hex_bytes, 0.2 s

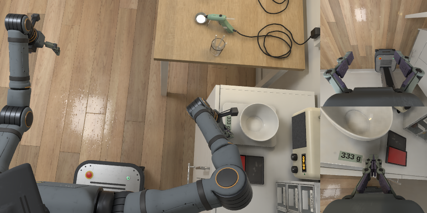R 268 1119 149, 62 73 -29, 4 -40 -92, 0. L -485 1100 492, 0 100 0, 100 0 -8, 106. Camera 1169, 0 97 23, 100 0 0

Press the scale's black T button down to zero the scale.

7CC7D7845800800800FD3800800800800800800000
